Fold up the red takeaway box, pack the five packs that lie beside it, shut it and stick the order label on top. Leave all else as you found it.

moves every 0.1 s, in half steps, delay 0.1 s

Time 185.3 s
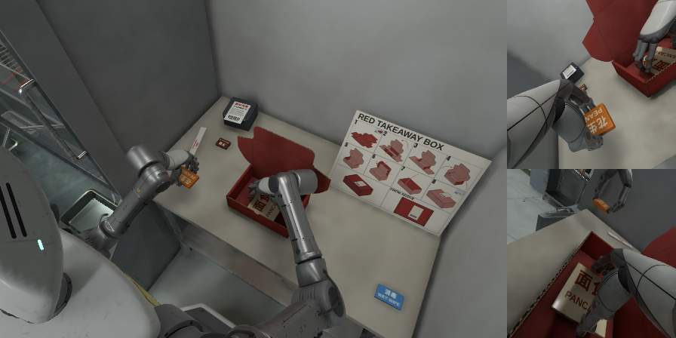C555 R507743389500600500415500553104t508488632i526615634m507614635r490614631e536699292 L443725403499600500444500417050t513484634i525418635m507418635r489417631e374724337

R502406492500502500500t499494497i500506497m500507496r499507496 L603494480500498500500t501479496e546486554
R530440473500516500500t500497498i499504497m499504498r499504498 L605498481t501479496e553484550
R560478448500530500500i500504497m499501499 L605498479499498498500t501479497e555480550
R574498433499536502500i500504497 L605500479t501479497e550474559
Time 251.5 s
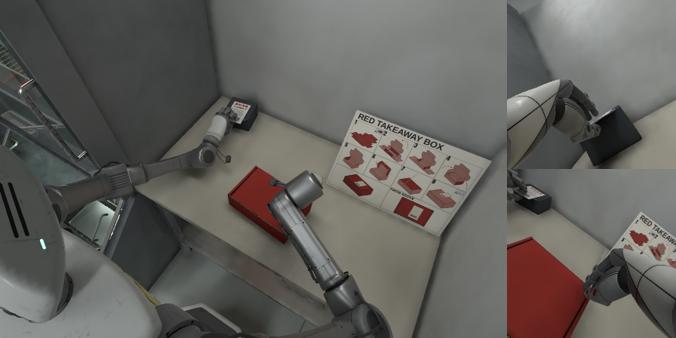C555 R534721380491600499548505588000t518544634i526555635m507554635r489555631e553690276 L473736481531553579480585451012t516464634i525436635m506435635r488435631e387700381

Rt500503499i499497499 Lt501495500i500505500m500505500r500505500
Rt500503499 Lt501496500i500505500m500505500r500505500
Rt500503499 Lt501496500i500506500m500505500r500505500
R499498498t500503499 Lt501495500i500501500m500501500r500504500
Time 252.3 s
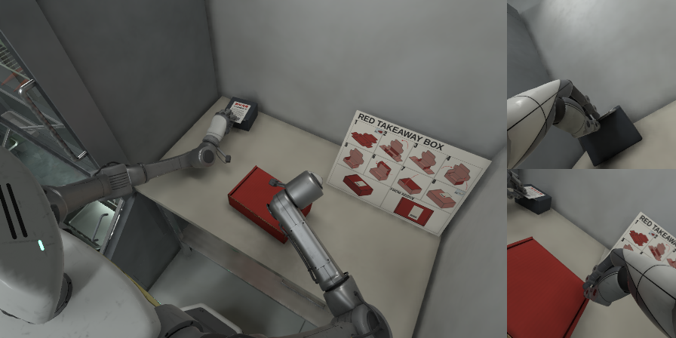C555 R534721380491600499548505588000t518544634i525555635m507554635r489555631e553690276 L473736481531553579480585451000t517459635i525442636m506442635r488445632e386700381

Rt500503499 L498458493t501489496m500503499
Rt500503499 L494448490t500490497i499506498
Rt500503499 L495436488t500492497
Rt500503499 L495430488t500492497
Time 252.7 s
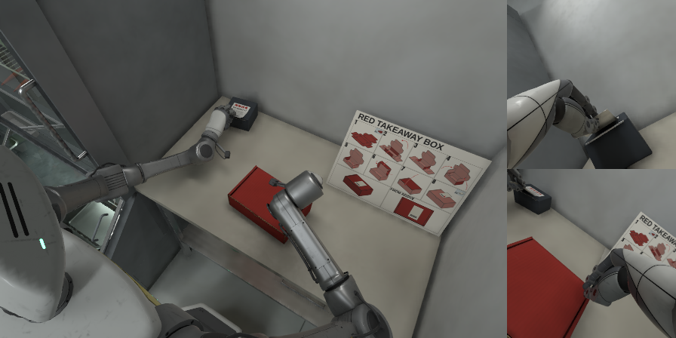C555 R534721380491600499548505588000t518544634i525555635m507554635r489555631e553690276 L472726480531553579480584450000t518456634i524443636m507443635r488448631e381702380

Rt500503499 L495426488t500491497i499507497m500504498
Rt500503499 L495430486t500491497r500501500
Rt500503499 L496456491t500491497
Rt500503499 L497482495t500491497i499505498
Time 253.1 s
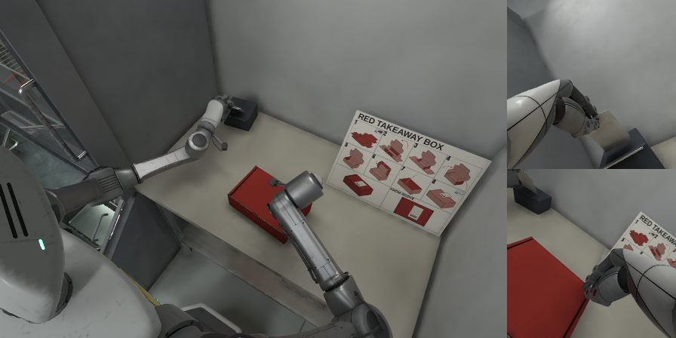C555 R534721380491600499548505588000t518544634i525555635m507554635r489555631e553690276 L472712478531554578480584450000t517456634i525444635m507443635r488448631e377703378

Rt500503499 Lt500491497
Rt500503499 Lt499491497
Rt500503499 L502498492t499491497r500501500
Rt500503499 L515498459501502498500t499491497
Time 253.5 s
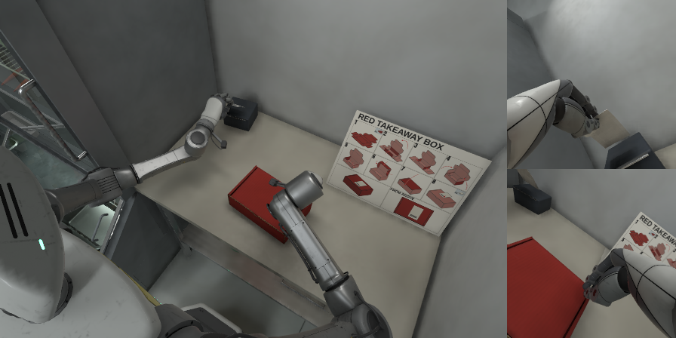C555 R534721380491600499548505588000t518544634i525555635m507554635r489555631e553690276 L471711478531553579480585451000t518456634i525444635m507443635r488449631e377703378

Rt500503499 L528498420501506498500t499491497
Rt500503499 L535498402500508500500t499491497
Rt500503499 L535498402502510501500t499491497e497524466
Rt500503499 L534500404502510501500t499491497e499522466
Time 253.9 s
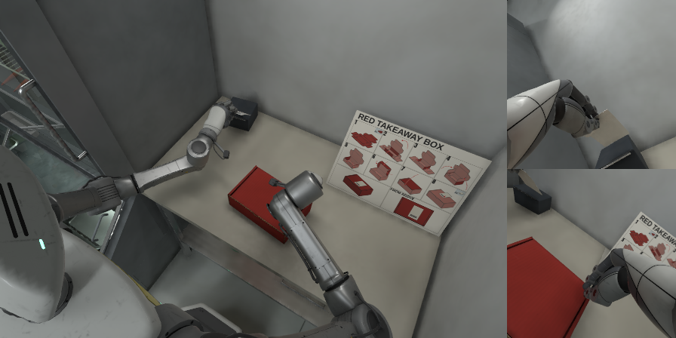C555 R534721380491600499548505588000t518544634i525555635m507554635r489555631e553690276 L478711461535553577478585452000t518456634i525444635m507443635r488450631e376710370

Rt500503499 L534500406500510500500t499491497e503522466
Rt500503499 L534500404500508500500t499492497e507524465
Rt500503499 L537500402500508500500t499492497
Rt500503499 L534500404500510500500t499492497
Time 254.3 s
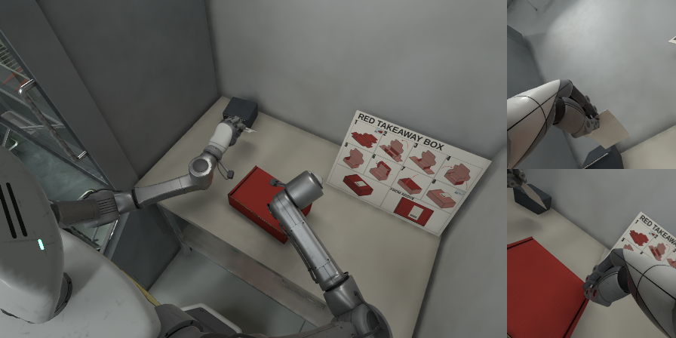C555 R534721380491600499548505588000t518544634i525555635m507554635r489555631e553690276 L486712441540553575475585453000t518456634i525444635m507443635r488450631e377715361

Rt500503499 L534500404500510500500t499491497
Rt500503499 L534500404501510498500t499491497
Rt500503499 L534500404500508500500t499492497e515516467
Rt500503499 L535498402500510500500t498492497
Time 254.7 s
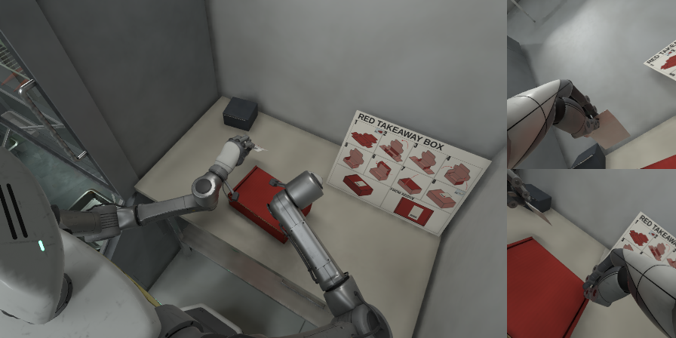C555 R534721380491600499548505588000t518544634i525555635m507554635r489555631e553690276 L494712419545553572472585455000t518456634i525444635m507443635r488450631e379720352

Rt500503499 L534500406500510500500t498492497
Rt500503499 L534500406500510500500t498492497
Rt500503499 L534500406500508500500t498491497
Rt500503499 L530508411500508500500t498492497
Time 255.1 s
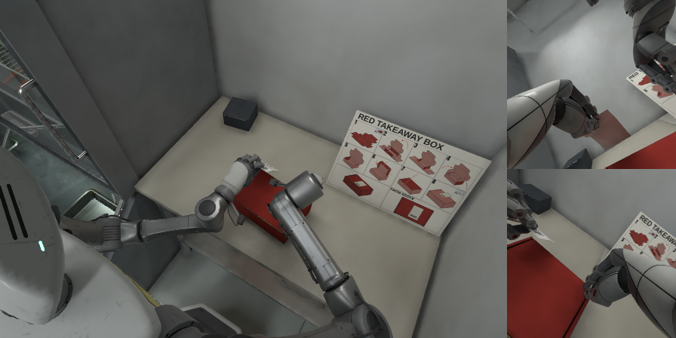C555 R534721380491600499548505588000t518544634i525555635m507554635r489555631e553690276 L502712399550553569468585457000t518456634i525444635m507443635r488450631e383723343

Rt500503499 L527514424501508498500t498492497
Rt500503499 L514528454t498492497e506502491
Rt500503499 L504534485t498492497
Rt500503499 L498522499t498492497
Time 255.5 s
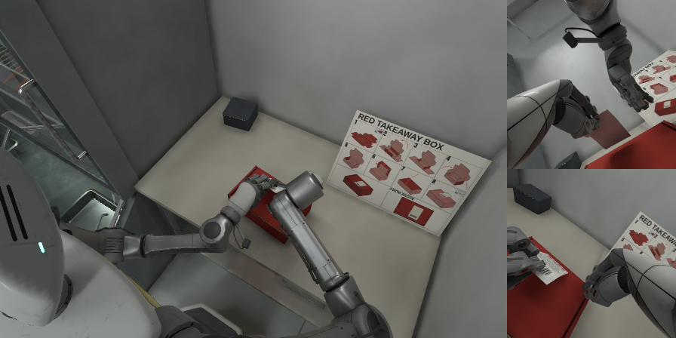C555 R534721380491600499548505588000t518544634i525555635m507554635r489555631e553690276 L507717385552552567467585459000t518456633i525444635m507443635r488450631e385724339

Rt500503499 Lt498492497
Rt500503499 L498500499498502501500t498492498
Rt500503499 Lt498492498
Rt500503499 L496498499500500500500t498491497
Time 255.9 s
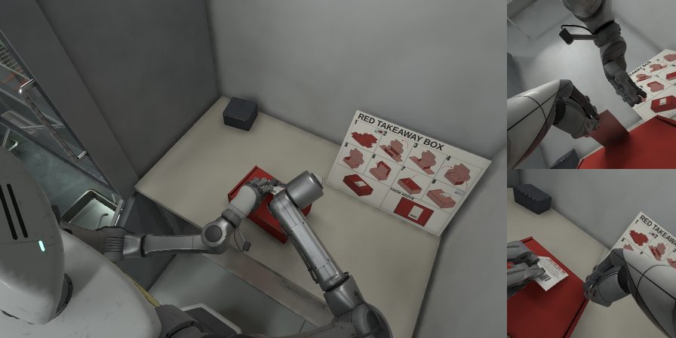C555 R534721380491600499548505588000t518544634i525555635m507554635r489555631e553690276 L507719385553553566467585458000t517456634i525444635m507443635r488450631e385724339

Rt500503499 Lt498492497
Rt500503499 Lt498492497
Rt500503499 L498498499t498492497
Rt500503499 Lt497492497
Rt500503499 Lt497492497
Rt500503499 L496496499t497492497
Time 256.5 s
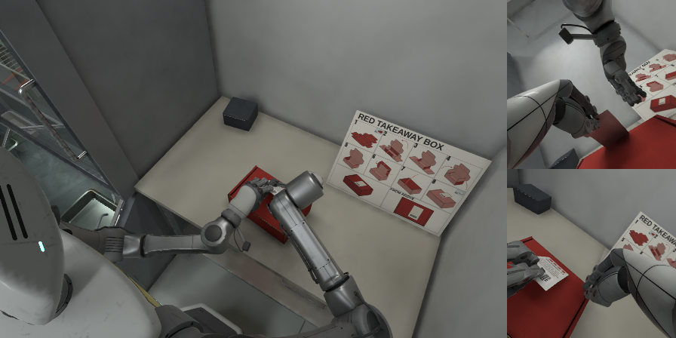C555 R534721380491600499548505588000t518544634i525555635m507554635r489555631e553690276 L507719385553553566467585458000t517456634i525444635m507443635r488450631e385724339

Rt500503499 Lt497492497
Rt500503499 Lt497492497
Rt500503499 Lt497492497
Lt497492497
Lt498496499i500502499m500502499
Lt500500501i500499500m500500501
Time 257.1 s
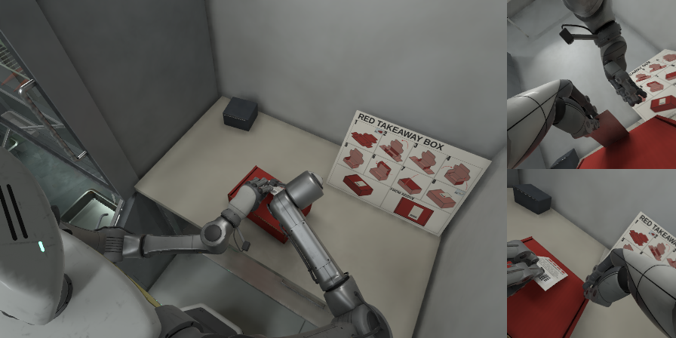C555 R534721380491600499548505588000t517544634i525555635m507554635r489555631e553690276 L507719385553553566467585458000t517456634i525444635m507443635r488450631e385724339

Lt500501500m500499500r500499500
hold
Lt500501499i500499500m500499499r500498500
Lt500502500i500498500m500498500r500498500
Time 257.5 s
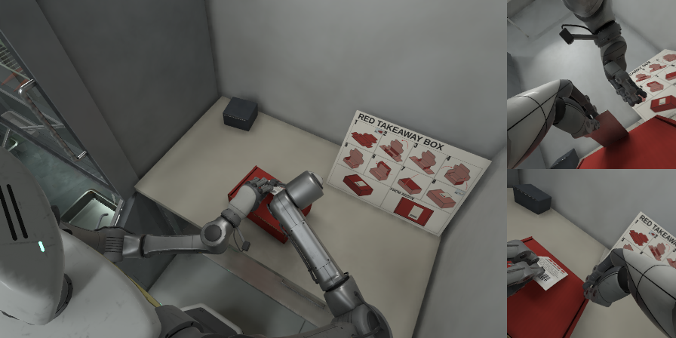C555 R534721380491600499548505588000t518544634i525555635m507554635r489555631e553690276 L507719385553553566467585458000t517457634i525443635m507442635r488449631e385724339

Lt499506500i500495500m500494500r500494500
Lt498511500i500490500m500491500r500488501
Lt497515500i500488500m500489500r500485501
Lt497516500i500489501m500490501r500490499
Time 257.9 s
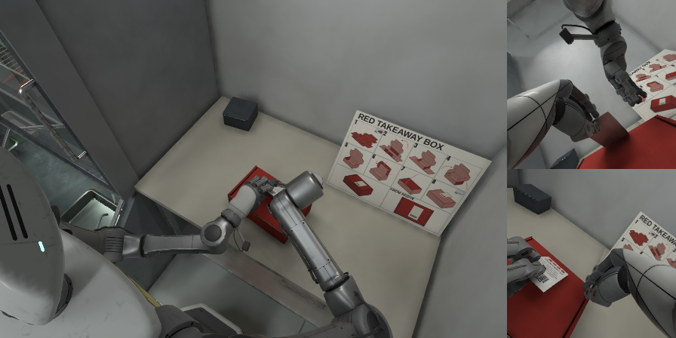C555 R534721380491600499548505588000t518544634i525555635m507554635r489555631e553690276 L507719385553553566467585458015t516466634i525435635m507434634r488439631e385724339

Lt498513500r500490500
Li500497500
hold
Lt500499500
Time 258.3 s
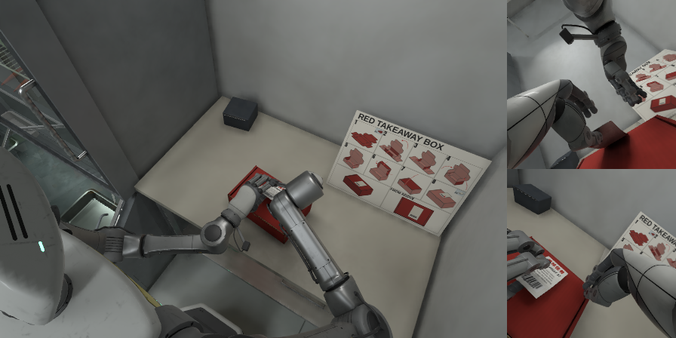C555 R534721380491600499548505588000t518544634i525555635m507554635r489555631e553690276 L507719385553553566467585458038t513481634i525426636m507426635r488427631e385724339

L493508494t500497500
L486526484t501496500
R480500513 L481538478t501496500
R448506540 L480542480t501496500
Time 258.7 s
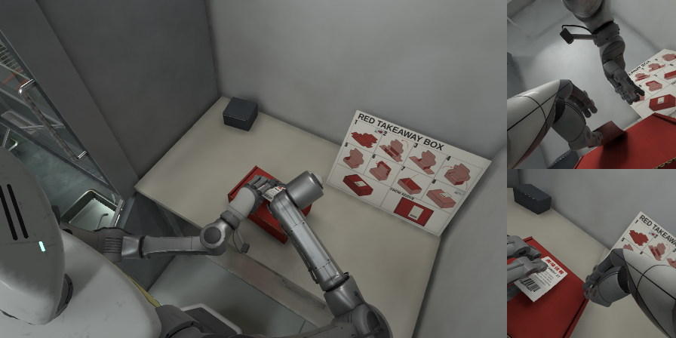C555 R534721380491600499548505588000t517544634i525555635m507554635r489555631e553691277 L505722383553553566467585459035t514478634i525426635m507426635r488426632e382725338

R424510558 L487532488
R418512565 L493514496t500497500
R432522552501500498500
R457538530e469510531
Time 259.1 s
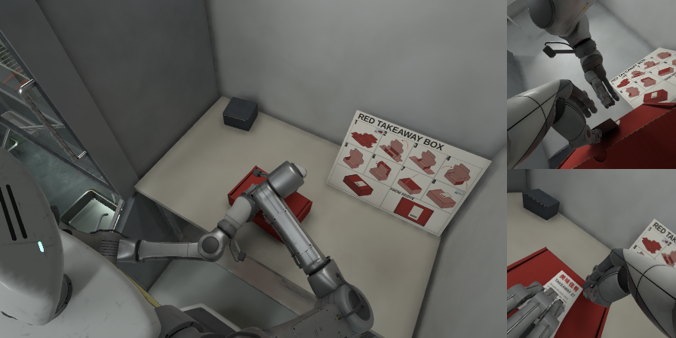C555 R519724393491600498548506588000t517544634i525555635m507554635r489555631e542694292 L503728381553553566467585459031t515474634i525426635m507426635r488426632e380725337

R480548511 Lt500499501
R493552502
R499542498
hold
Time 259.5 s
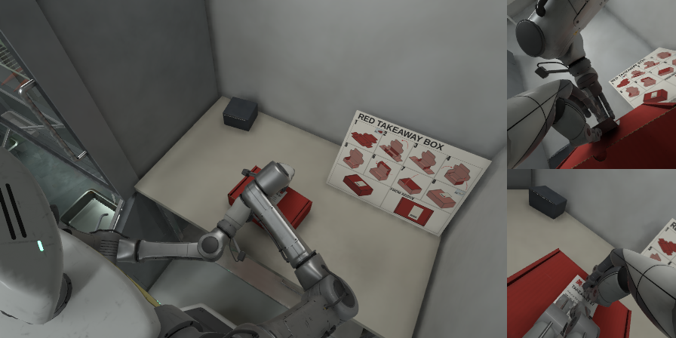C555 R515734396492600499548505588000t517544634i525554635m506552634r489555631e539697292 L503728381553553566467585458030t515473635i525426635m507426635r488426632e380725337

R499516496t500504499 L495500495
Rt500504499 L489502487t500501500
Rt500504499 L483500479
Rt501511496i499496498m500500501 L480500476
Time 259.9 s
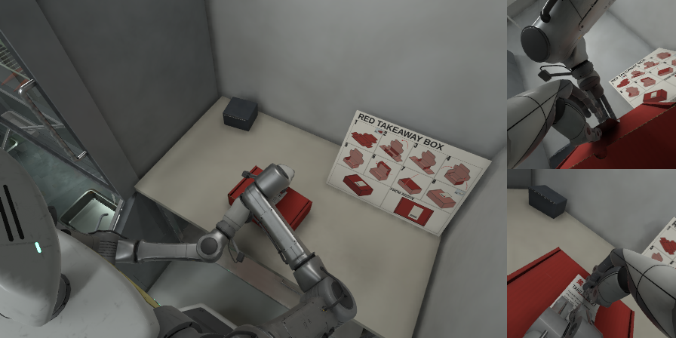C555 R515734396492600500548504588000t517543634i525553634m506552634r489555631e539697292 L501728379553553566467585459030t515473635i525426635m507426635r488426632e378725336

Rt502518493i498492497m500498499 L476498475t500499500
Rt502520493i497491497m500497499 L469494475
Rt502519493 L450486478
Rt502519493i498491496 L428474485498500501500
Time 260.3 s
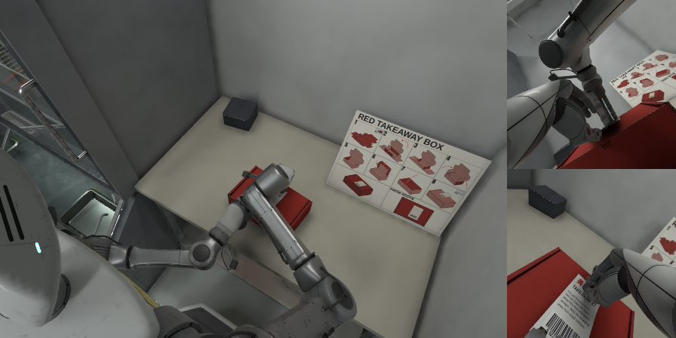C555 R515734396492600500548504588000t518544634i524552635m507551634r489555631e539697292 L495727374553553566467585458030t515473635i525426635m507426635r488426632e371726332

Rt502519492 L411468499495500505500e415490494
Rt502519492 L407468521492500508500
Rt502519492 L410472536489500509500
Rt502519492 L412474542487498511500e422474512
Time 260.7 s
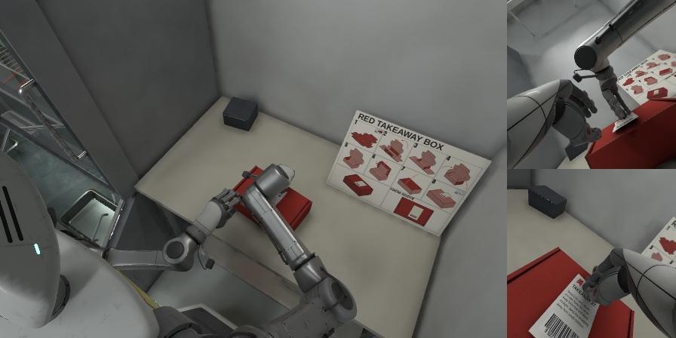C555 R515734396492600500548504588000t518545634i525552635m507551634r489555631e539697292 L476721375551559563463581454030t515472635i525426635m507426635r488426632e352722331

Rt501515494i497494497m499499499 L413474545487498511500e424468521
Rt501506498i499499500m500502501 L413474547487498511500e424462529
Rt500501499i500501500m500503501 L432480536489498509500e441468526
Ri501501500m500502501 L469490516e474486512
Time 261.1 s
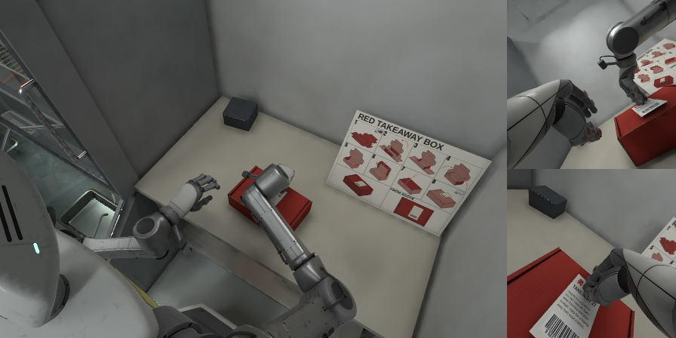C555 R515734396492600500548504588000t517543634i524553635m506552634r489555631e539697292 L457716384545569556457572446030t515472635i525426635m507426635r488426632e337715336

L495496505499498502500e498498501
Rt501506498i500499500m500501501 L502498499e502502499
Rt503514495i499496498m500499500 Le502502501
Rt504520493i498492497m500497499 L501500498500500500500
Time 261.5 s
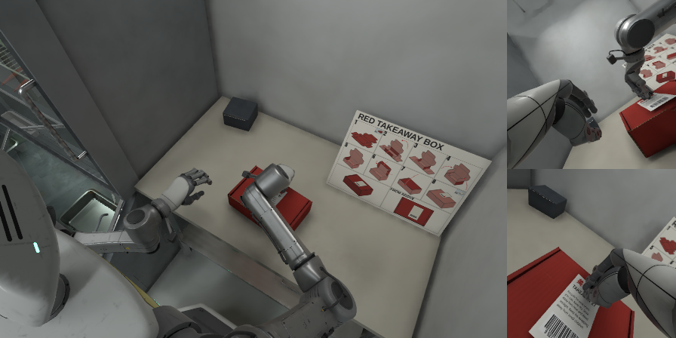C555 R515734396492600500548504588000t517543634i525552634m506552633r489555631e539697292 L455716386544571555456571445030t515472635i525426635m507426635r488426632e336714336

Rt504519493
R498506493m500498499
R497488495
R482480481t502518493i497491496
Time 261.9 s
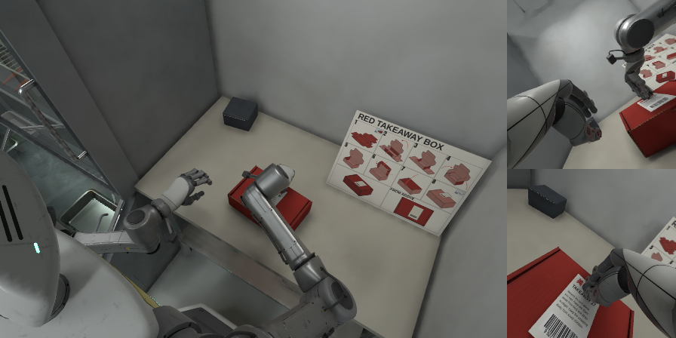C555 R515734396492600499548505588000t518546633i526553635m506552634r489555631e539697292 L455716386544571555456571445030t515472635i525426635m507426635r488426632e336714337

R456482455t502518493 L499498498
R454502448t502509497i498495498m500499500
R473522470t500500499i499499500m500501501
R494526492t500500499e498506493
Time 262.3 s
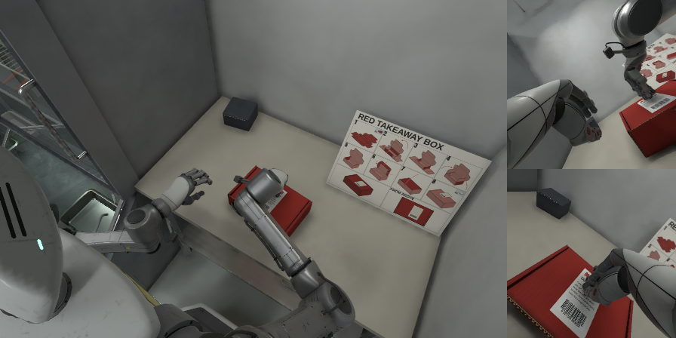C555 R508733388492600499548504588000t518546634i526555635m506553634r489555631e537701288 L455716385544571555456571445030t515472635i525426635m507426635r488426632e336714336

R500516500m500501500
R501504498
R501486496i500501500
R489478480
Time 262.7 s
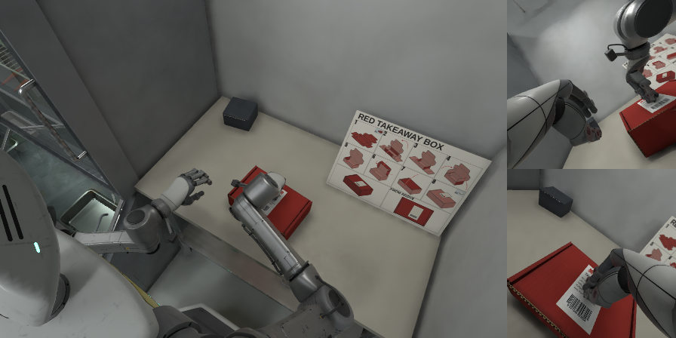C555 R507734388492600499548505588000t517543634i525554635m506553634r489555631e538700288 L455716386544571555456571445030t515472635i525426635m507426635r488426632e336714337

R463482453
R458504447
R477524469
R496528493e498504491
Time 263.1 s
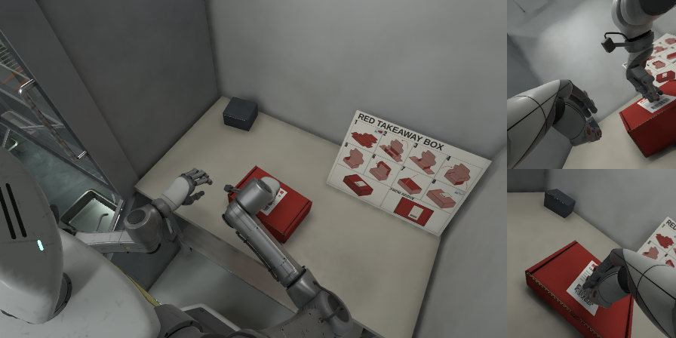C555 R501733381492600499548505588000t517544633i525555636m506553634r489555631e536704283 L455716385544571555456571445030t515472635i525426635m507426635r488426632e336714337

R500516500
R501512498
hold
Ri501501500
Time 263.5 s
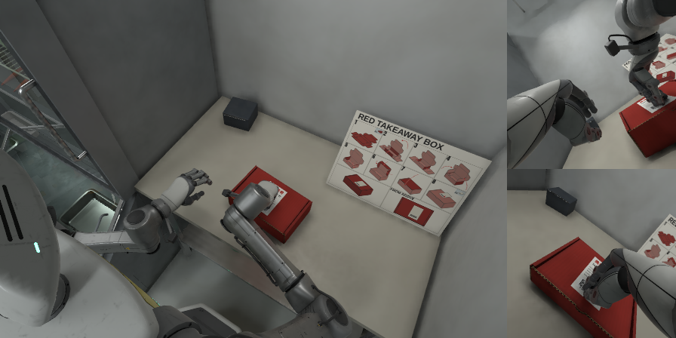C555 R501735381492600500548504588000t517543634i525553635m506552634r489555631e536703284 L455716385544571555456571445030t515472635i525426635m507426635r488426632e336714337

Rt501503499
hold
R505492491501502498500t500501499i501504501m500503501r500502500
R512460478508502492500t499494500i502511502m500511502r499509501
R530440465511504489500t498485501i501516502m500513501r500510500
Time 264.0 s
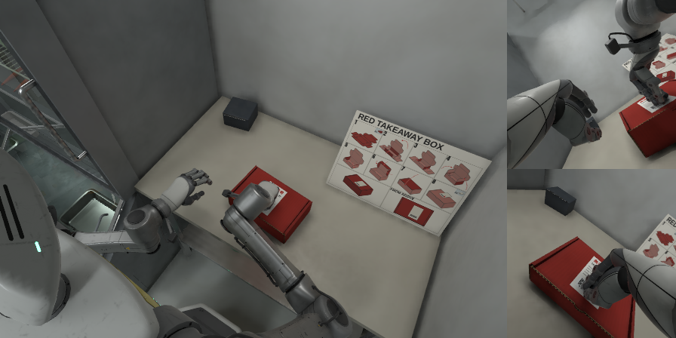C555 R503731379495600502549501587000t517542633i526558636m506557635r489558631e538703282 L455716386544571555456571445030t515472635i525426635m507426635r488426632e336714337

R548450445509508490500t497484501i501518501m500514500r500514500
R559464433506510491500i499511499m500512500r500512500e539488440
R564468432506512491500t499496500e541484434
R566468433506512491500e537482433
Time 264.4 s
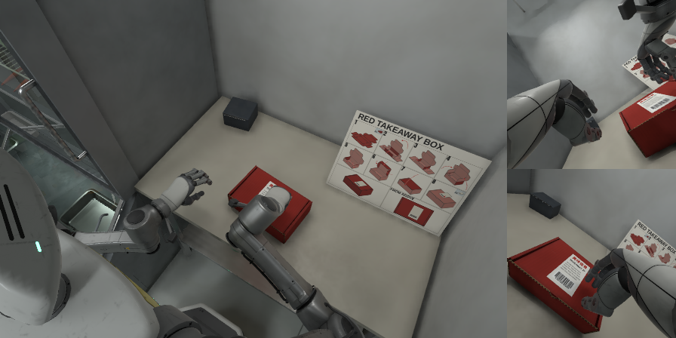C555 R515722367502600509554492583031t515527634i526574635m506573635r489574631e545701270 L455716385544571555456571445030t515472635i525426635m507426635r488426632e336714337

R566470433505512491500i499500500e533482430
R564470432505512491500t500501500e531480430
R563470434505512489500i499499500e530476427
R547476448505508491500t500501500i500499500
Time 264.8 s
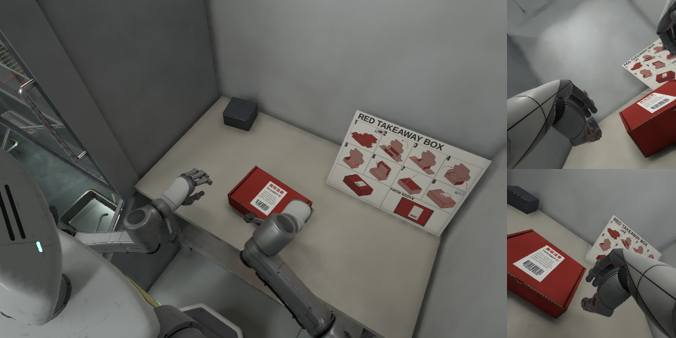C555 R529716353509599513561484578031t515527634i525574635m506574635r489574632e552697254 L455716386544571555456571445030t515472635i525426635m507426635r488426632e336714337

R521488475
hold
hold
hold
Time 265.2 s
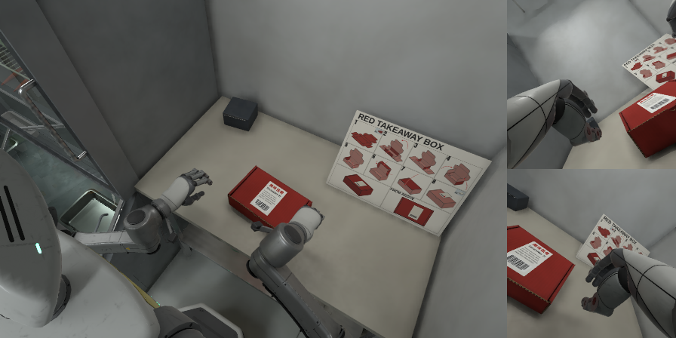C555 R532715350511598514561482577030t515527634i525573635m506574635r489574632e553695250 L455716386544571555456571445030t515472635i525426635m507426635r488426632e336714337

R499498498
hold
hold
hold
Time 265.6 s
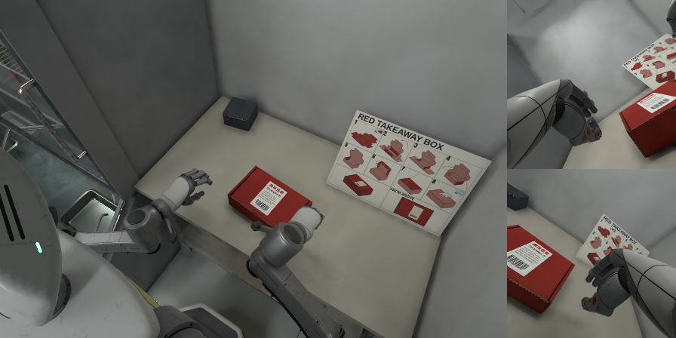C555 R532715350511598513561482577030t515527634i525573635m506574635r489574632e553695250 L455716385544571555456571445030t515472635i525426635m507426635r488426632e336714337

hold
hold
hold
hold
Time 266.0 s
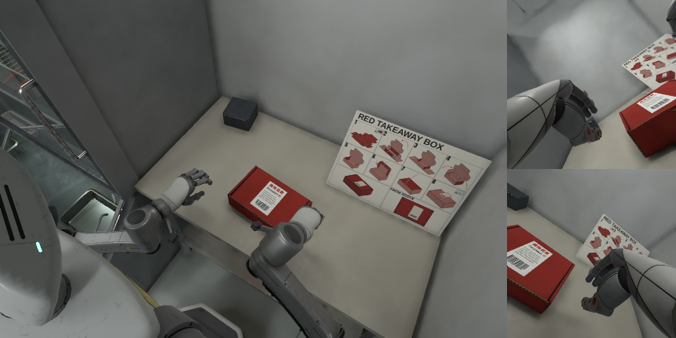C555 R532715350511598513561482577030t515527634i525573635m506574635r489574632e553695250 L455716386544571555456571445030t515472635i525426635m507426635r488426632e336714337

hold
hold
hold
hold
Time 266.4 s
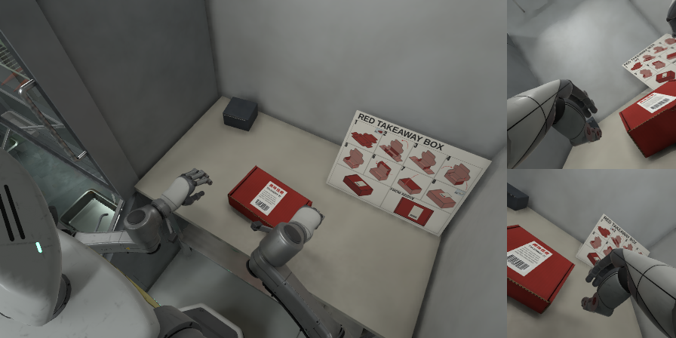C555 R532715350511598513561482577030t515527634i525573635m506574635r489574632e553695250 L455716386544571555456571445030t515472635i525426635m507426635r488426632e336714337

done
